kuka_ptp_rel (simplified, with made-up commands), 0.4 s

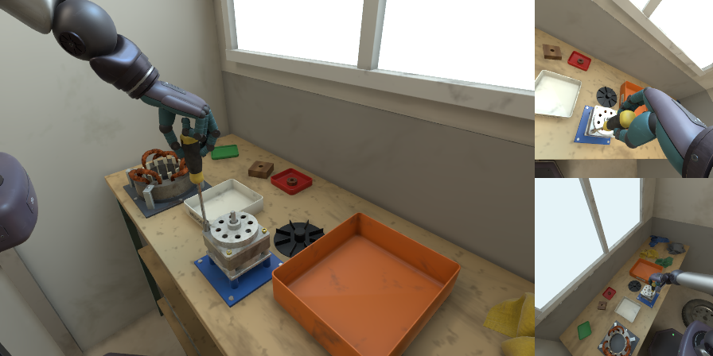R joints 42 4 13 127 24 15 -33, 420 -161 1125, -2 0 -100, 95 -31 -2, 23, tips 15 26 124, 24 64 125, 6 64 125, -10 43 56, -22 42 51. Torso joints 800. Base. Camera 221 -652 1360, 51 69 -51, 78 -62 -5

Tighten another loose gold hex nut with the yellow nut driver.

PTP_REL {A1 -15.13, A2 -0.37, A3 -10.32, A4 0.49, A5 -42.82, A6 1.14, A7 56.98}
GRIP(8.4)
SET_thumb({thumb_x -1.0, thumb_y -2.2, thumb_z 1.0})
SET_index({index_x 0.8, index_y 1.0, index_z 1.0})
SET_middle({middle_x 0.0, middle_y 0.9, middle_z 0.0})
